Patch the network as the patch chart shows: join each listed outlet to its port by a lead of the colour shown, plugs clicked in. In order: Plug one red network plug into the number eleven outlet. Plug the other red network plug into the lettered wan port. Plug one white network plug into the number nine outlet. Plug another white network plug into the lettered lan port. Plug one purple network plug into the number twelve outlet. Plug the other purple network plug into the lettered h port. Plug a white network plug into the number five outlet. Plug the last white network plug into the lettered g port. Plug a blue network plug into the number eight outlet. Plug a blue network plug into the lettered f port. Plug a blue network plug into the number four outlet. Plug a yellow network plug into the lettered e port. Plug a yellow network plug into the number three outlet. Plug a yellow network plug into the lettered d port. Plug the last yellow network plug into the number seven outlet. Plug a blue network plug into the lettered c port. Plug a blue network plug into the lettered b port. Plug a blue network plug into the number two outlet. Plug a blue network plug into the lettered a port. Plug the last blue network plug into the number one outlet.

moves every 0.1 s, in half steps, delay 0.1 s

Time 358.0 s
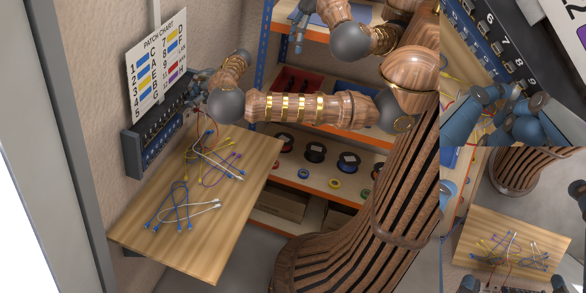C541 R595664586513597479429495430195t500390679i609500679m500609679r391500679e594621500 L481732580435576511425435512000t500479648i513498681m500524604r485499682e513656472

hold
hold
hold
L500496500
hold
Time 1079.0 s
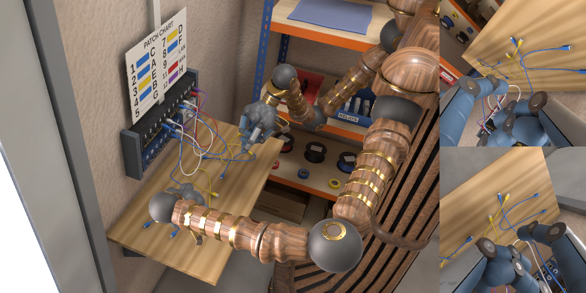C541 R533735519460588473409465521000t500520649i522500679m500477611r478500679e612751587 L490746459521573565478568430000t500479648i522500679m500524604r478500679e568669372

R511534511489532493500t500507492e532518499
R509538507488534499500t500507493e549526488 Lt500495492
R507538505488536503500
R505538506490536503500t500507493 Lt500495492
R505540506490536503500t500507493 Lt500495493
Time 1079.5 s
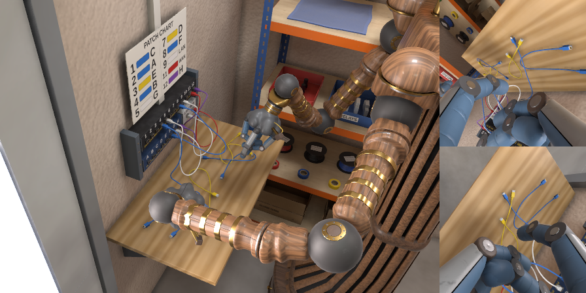C541 R535745522457587477419475553000t500519651i522500679m500476610r478500679e623756587 L490746459521573565478568430000t500479647i522500679m500524605r478500679e568669372

R503542506488536503500
R503540506488536505500t500507490 Lt500495494
R505540506488536505500t500507491 Lt500495495
R505540506488536505500t500507491 Lt500495495
R505540506488534505500t500507491 Lt500495496
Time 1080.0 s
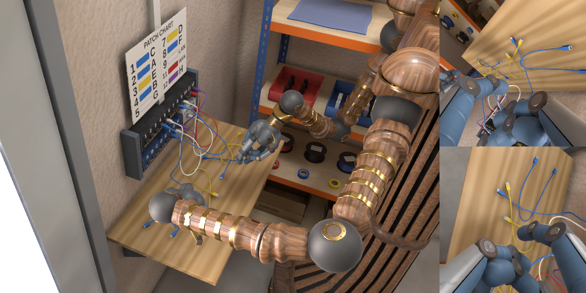C541 R535757523448584484443481580000t500520649i522500679m500477611r478500679e640762581 L490747459521573565478568430000t500479648i522500679m500524604r478500679e568669372

R505540506488534503500
R503540506488536503500t500507492
R503540506488536505500 Lt500495492
R505538506488536505500t500507493
R505538506488536503500t500507493 Lt500495492
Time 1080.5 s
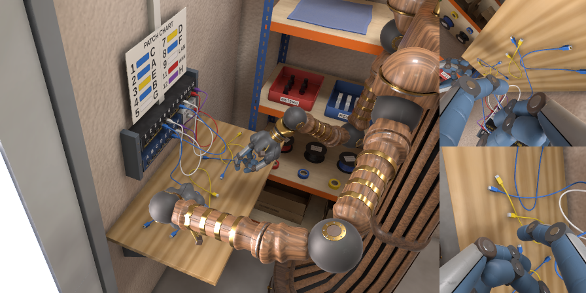C541 R535768525442581493474490596000t500519650i522500679m500476610r478500679e653764576 L490747459521573565478568430000t500479649i522500679m500524605r478500679e568669372

R503540506488536503500t500507493 Lt500495493
R503540506490536503500
R502536504490532503500t500507490 Lt500495494
R502532504490528503500t500507491 Lt500495495
R502524504492522503500t500507491 Lt500495495
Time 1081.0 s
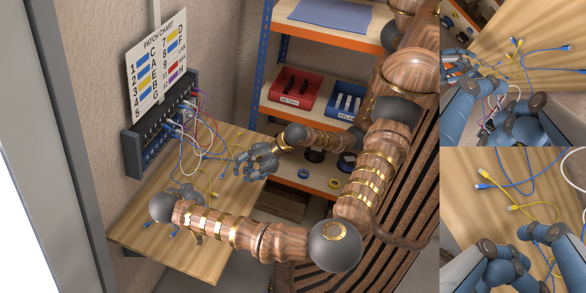C541 R535779526440580504508500600000t500519650i522500679m500477611r478500679e659764575 L490747459521573565478568430000t500479647i522500679m500524604r478500679e568669372

R502516504494516503500t500507491 Lt500495496
R504508502
R504502502500502500500t500507492
Lt500495492
Rt500507493
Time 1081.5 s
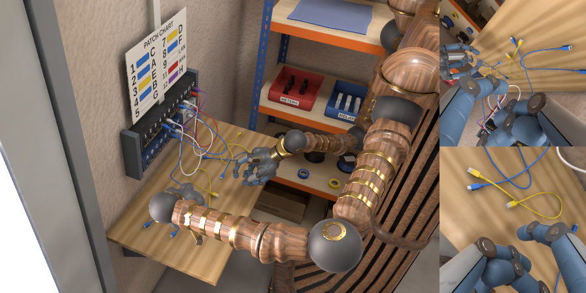C541 R535784527439579509520505598000t500520649i522500679m500477610r478500679e660764574 L490747459521573565478568430000t500479649i522500679m500524605r478500679e568669372

Rt500507493 Lt500495492
R500500502500498500500t500507493 Lt500495493
R496500502502494496500
R492502501503490492500t500507491 Lt500495494
R486504501505484488500 Lt500495495
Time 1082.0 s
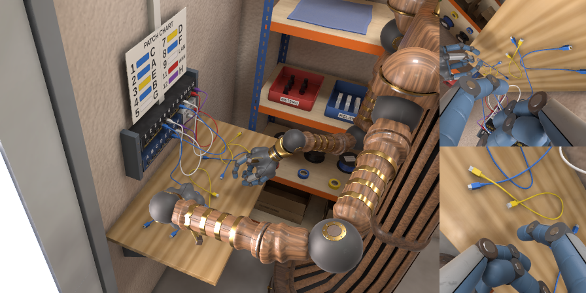C541 R534784527441580508518503598000t500519651i522500679m500477611r478500679e659764575 L490746459521573565478568430000t500479647i522500679m500524605r478500679e568669372

R482508502507478483500t500507491 Lt500495495
R478510502506474481500t500507491 Lt500495496
R476510502508470479500
R474510502508470477500
R474510502508470477500t500506492 Lt500495492
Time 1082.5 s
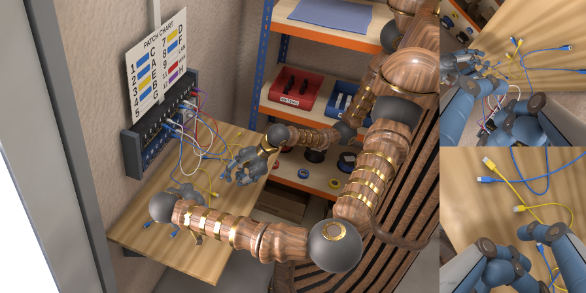C541 R528787527454589502494495600000t500520649i522500679m500477610r478500679e644763579 L490747459521573565478568430000t500479649i522500679m500524605r478500679e568669372

R476510502508470477500t500507493
R476510502508470477500t500507493 Lt500495492
R474510502508470477500t500507494 Lt500495493
R474510500508470477500
R474510500508472477500t500507490 Lt500495494
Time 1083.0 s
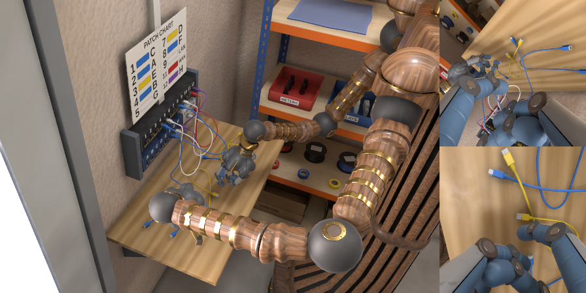C541 R521791527475597500464490593000t500519651i522500679m500477611r478500679e623756583 L490747459521573565478568430000t500479647i522500679m500524605r478500679e568669372

R476510500508472477500t500506491 Lt500495495
R476510500508470477500t500506491 Lt500495495
R474510502506470479500t500507491 Lt500495496
R474510500506470479500
R478510500508472479500t500507492
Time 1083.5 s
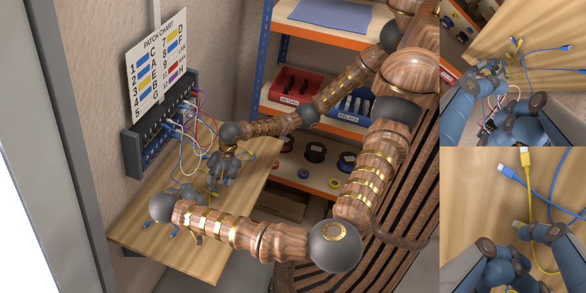C541 R514795527495600504438494578000t500520649i522500679m500477610r478500679e603746584 L490747459521573565478568430000t500479649i522500679m500524605r478500679e569669372

R480508500506476481500t500507493 Lt500495492
R484506501505482488500
R490502501503488492500t500507493 Lt500495492
R496500500501492494500t500507493 Lt500495493
hold
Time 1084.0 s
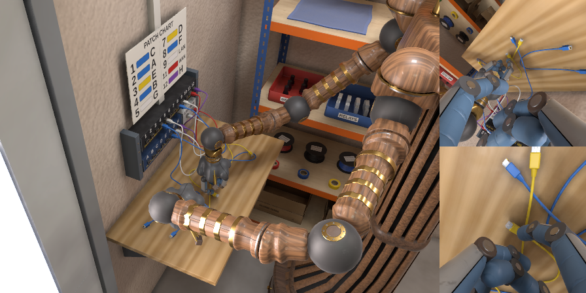C541 R510797526509599510424500565000t500519651i522500679m500477610r478500679e590735580 L490747459521573565478568430000t500479647i522500679m500524605r478500679e569669372

Rt500507490 Lt500495494
Rt500506491 Lt500495495
Rt500506491 Lt500495495
R504504502498500502500t500507491 Lt500495496
R504512502496500504500
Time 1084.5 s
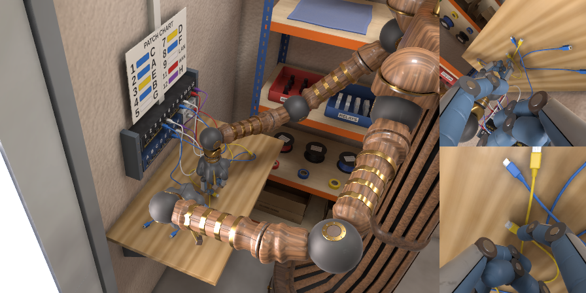C541 R509797526509599511423500564000t500520648i522500679m500477610r478500679e589734579 L490746459521573565478568430000t500479649i522500679m500525604r478500679e569669372

R504520504493500507500t500507492
R505528506489500509500t500507493 Lt500495492
R507532505491500509500
R504526504495500507500t500507493e511508509 Lt500495492
R502518500t500506493 Lt500495493
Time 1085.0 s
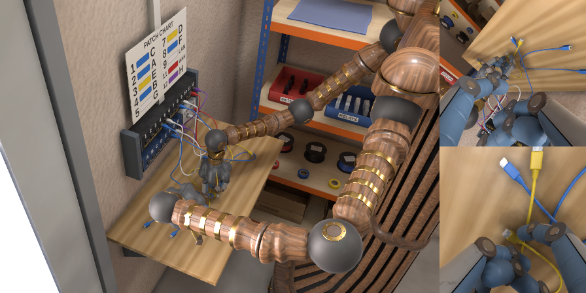C541 R510805527503600503423500564000t500519651i522500679m500476610r478500679e595740582 L490746459521573565478568430000t500479647i522500679m500524605r478500679e569669372

R502512502t500507493
R502506502t500507490 Lt500495494
Lt500495495
Lt500495495
Rt500507491 Lt500495496
hold
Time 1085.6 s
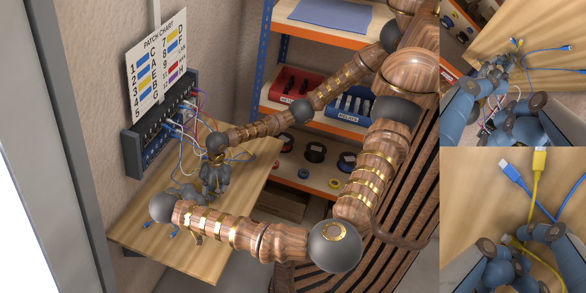C541 R510807527502600503423500564000t500520648i522500679m500477610r478500679e596740583 L490747459521573565478568430000t500479648i522500679m500524604r478500679e569669372

Rt500507492i492500499r508500499
Rt500506493r508500500 Lt500495492
Ri492500499r508500499
Rt500507493i492500499r508500499 Lt500495492
Ri492501499r508500499 Lt500495493
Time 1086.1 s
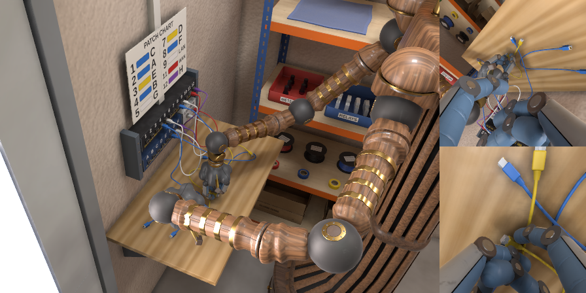C541 R510807527502600503423500564000t500519649i516500678m500476610r484500679e596740583 L490747459521573565478568430000t500479647i522500679m500524605r478500679e569669372

Rt500507490
Rt500507491i492501499r508499499 Lt500495494
Rt500507490i491501497r510499496 Lt500495495
Ri489501495 Lt500495495
Rt500506492i483501491 Lt500495496
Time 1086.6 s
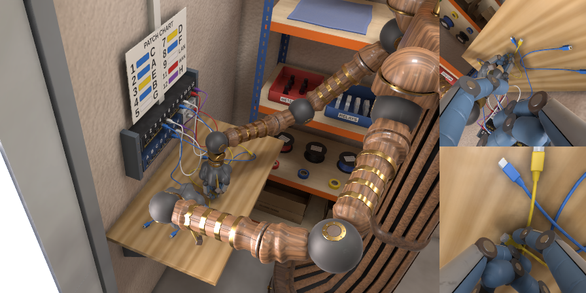C541 R510807527502600503423500564000t500520648i513500681m500477610r485500682e596740583 L490746459521573565478568430000t500479647i522500679m500524604r478500679e569669372

hold
hold
Rt500507494 Lt500495492
R504498502i485500492
R502492502r512500494 Lt500495492
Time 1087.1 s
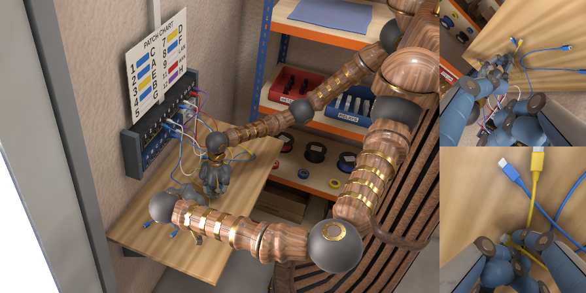C541 R510807527502600503423500564000t500519649i512500681m500476610r484500682e596740583 L490747459521573565478568430000t500479649i522500679m500524605r478500679e569669372

R500484502t500507490i487500493 Lt500495493
R500474502r514500493
R500468504 Lt500495494
R500466504 Lt500495495
R500470502 Lt500495495
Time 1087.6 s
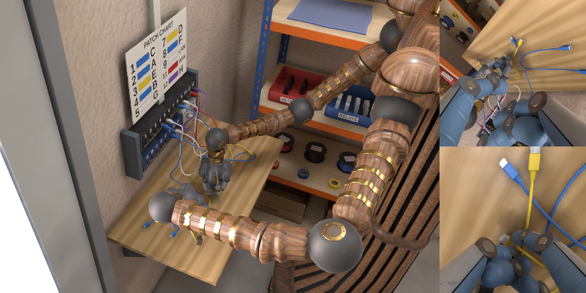C541 R509803527502600503423500564000t500520648i511501680m500477610r483499683e595740583 L490747459521573565478568430000t500479647i522500679m500524605r478500679e569669372

R500480502 Lt500495496
R502488502
hold
Lt500495492
R502498500
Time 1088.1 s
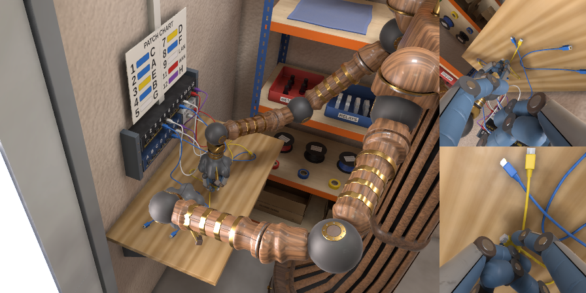C541 R509798527502600503423500564000t500519649i511501680m500476610r483499683e594739584 L490747459521573565478568430000t500479649i522500679m500524605r478500679e569669372

Lt500495492
R502496500498498500500 Lt500495493
R502492500498494502500
R502488498500488502500 Lt500495494
R501484494500484502500 Lt500495495
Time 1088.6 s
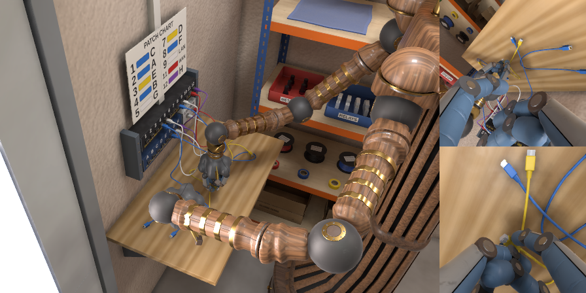C541 R509797527501600502422500563000t500520648i511501680m500476610r483499683e594739584 L490747459521573565478568430000t500479647i522500679m500524605r478500679e569669372

R499480492500480502500 Lt500495495
R499476490500476502500 Lt500495496
R499470488500470504500
R499464486501466506500
R497464486500464504500 Lt500495492
